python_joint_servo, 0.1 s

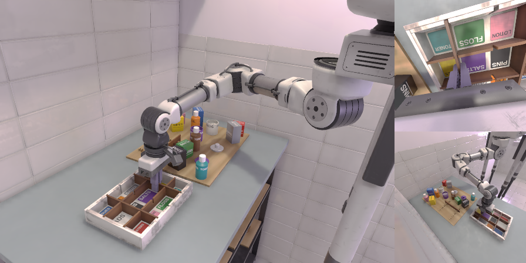R joints 27 87 -102 114 83 -80 -102, 628 217 31, 0 0 -100, -17 99 0, 4. Torso joints 662. Base. Camera 140 711 562, 52 -74 -44, -80 -60 6
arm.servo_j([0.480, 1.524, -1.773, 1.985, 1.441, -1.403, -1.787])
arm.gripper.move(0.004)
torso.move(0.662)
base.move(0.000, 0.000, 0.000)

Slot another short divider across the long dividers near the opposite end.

arm.servo_j([0.478, 1.517, -1.781, 1.981, 1.432, -1.398, -1.788])
arm.gripper.move(0.000)
